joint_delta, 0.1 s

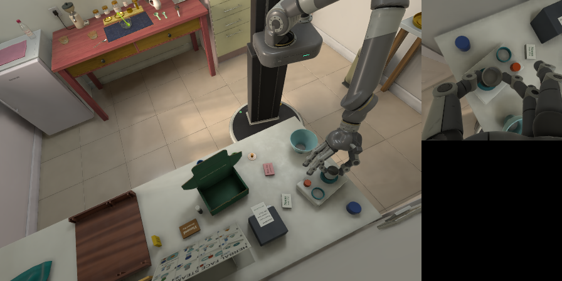R joints -42 47 -38 112 40 6 83, 685 26 115, 48 -25 -84, -29 -95 11, 37, tips 0 -31 176, 30 94 176, 0 29 177, -30 95 177. Torso joints 774. Base. Camera 974 -385 951, -54 -4 -84, 15 98 -15

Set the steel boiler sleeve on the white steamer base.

R527490542513506460490485t500513496i500500500m500481494r500500500
